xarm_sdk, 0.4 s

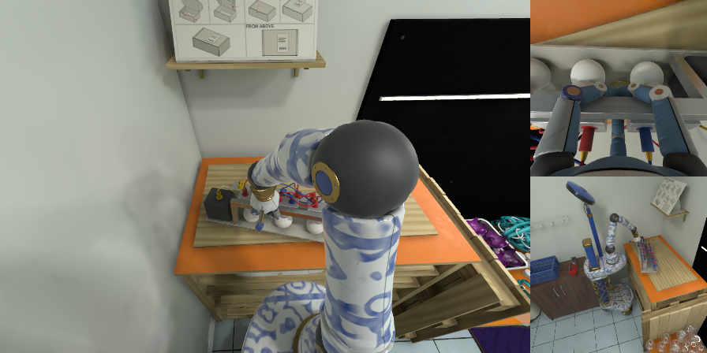R 447 121 982, 24 -6 -97, 66 74 12, 0, tips 0 -7 133, 5 1 133, -5 2 134. Base. Head -3 46. Camera 18 148 1597, 70 -4 -72, -5 -100 0
arm.set_servo_cartesian([446.6, 120.9, 981.8, 172.7, 12.4, 136.4])
arm.set_gripper_position(0)
arm.move_thumb(0.0, -7.3, 132.7)
arm.move_index(4.8, 1.1, 133.2)
arm.move_middle(-5.2, 1.6, 133.6)
base.move(0.0, 0.0, 0.0)
head.move(-3.0, 45.8)

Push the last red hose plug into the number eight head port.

arm.set_servo_cartesian([458.4, 120.3, 987.7, 172.9, 12.3, 137.8])
arm.set_gripper_position(209)
arm.move_thumb(0.0, 18.2, 107.2)
arm.move_index(-26.0, -14.7, 90.3)
arm.move_middle(24.8, -14.9, 90.8)
base.move(0.3, 0.1, 0.0)
head.move(-3.0, 45.9)
